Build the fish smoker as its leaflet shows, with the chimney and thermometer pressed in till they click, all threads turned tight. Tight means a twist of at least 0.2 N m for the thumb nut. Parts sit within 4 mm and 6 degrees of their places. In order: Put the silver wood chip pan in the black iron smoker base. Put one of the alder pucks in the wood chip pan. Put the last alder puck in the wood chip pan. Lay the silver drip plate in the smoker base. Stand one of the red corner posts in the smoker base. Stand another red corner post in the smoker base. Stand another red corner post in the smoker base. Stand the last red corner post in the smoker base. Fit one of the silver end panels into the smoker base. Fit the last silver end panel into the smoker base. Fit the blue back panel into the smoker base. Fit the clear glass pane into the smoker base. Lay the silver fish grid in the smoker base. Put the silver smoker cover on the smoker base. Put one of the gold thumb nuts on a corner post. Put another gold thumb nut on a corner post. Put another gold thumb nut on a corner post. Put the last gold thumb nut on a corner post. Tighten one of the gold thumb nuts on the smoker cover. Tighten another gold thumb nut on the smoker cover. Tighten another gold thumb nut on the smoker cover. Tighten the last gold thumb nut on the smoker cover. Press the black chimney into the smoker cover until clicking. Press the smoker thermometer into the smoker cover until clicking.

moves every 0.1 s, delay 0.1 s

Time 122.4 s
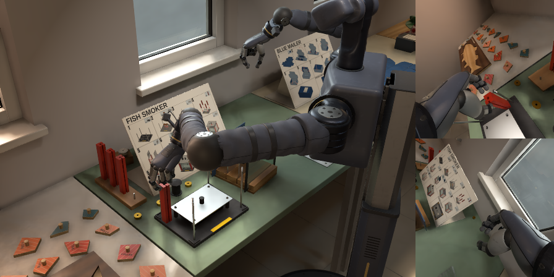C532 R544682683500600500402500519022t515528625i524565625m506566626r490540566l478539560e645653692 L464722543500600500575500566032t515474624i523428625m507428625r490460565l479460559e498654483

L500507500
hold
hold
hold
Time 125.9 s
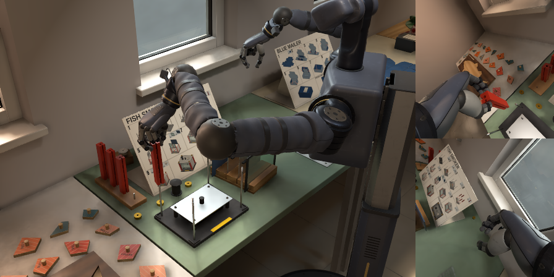C532 R543682683500600500402500519022t515528625i524565625m506566626r490540566l478539560e645653692 L458681540502600503586497551019t515470624i524436625m506436625r490457556l478458551e503638474

L502478516498488501500e498475528
L506486512498490502500e500480521
L506498508499493502500e500487515
L505511505499495501500e500492509
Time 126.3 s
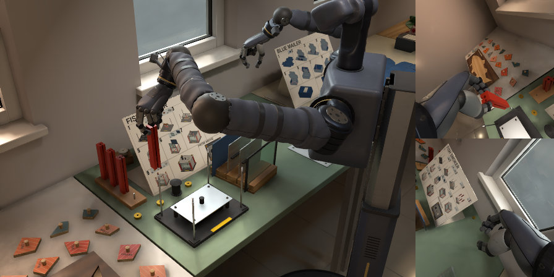C532 R544682684500600500402500519022t515528625i524565625m506566626r490540566l478539560e644653692 L457673547500600501575499567019t515470624i524436625m506436625r490457556l478458551e501628487

L503517503e500495506
L502516501e500498503
L501511500e500500501
Le500499501
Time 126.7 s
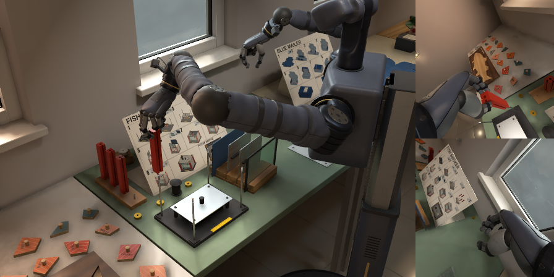C532 R543682683500600500402500519022t515528625i524565625m506566626r490540566l478539560e645653692 L459679548500600500572500570019t515470624i524436625m506436625r490457556l478458551e501626489

L501500500500500500500
hold
L500499500
hold
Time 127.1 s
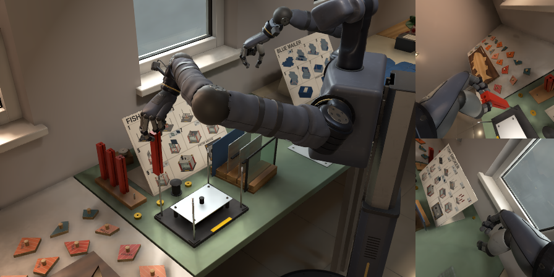C532 R543682683500600500402500519022t515528625i524565625m506566626r490540566l478539560e645653692 L459680548500600500571500570019t515470624i524436625m506436625r490457556l478458551e501626490

hold
hold
L500500500
L500502501
